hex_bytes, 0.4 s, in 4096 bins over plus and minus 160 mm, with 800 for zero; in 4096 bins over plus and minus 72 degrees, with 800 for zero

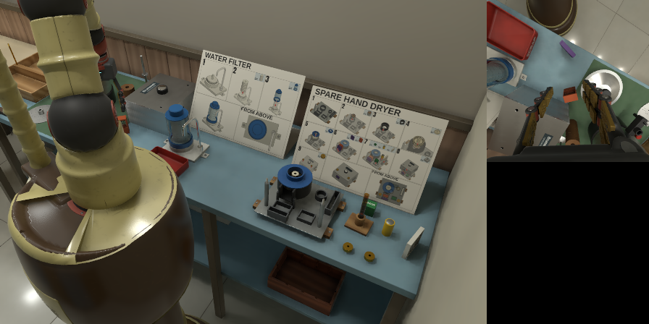R -484 804 1201, 0 100 0, -100 0 0, 66. Base. Camera 969, -1 67 74, 100 2 0

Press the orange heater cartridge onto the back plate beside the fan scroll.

5788369368047F56C97E9800800800
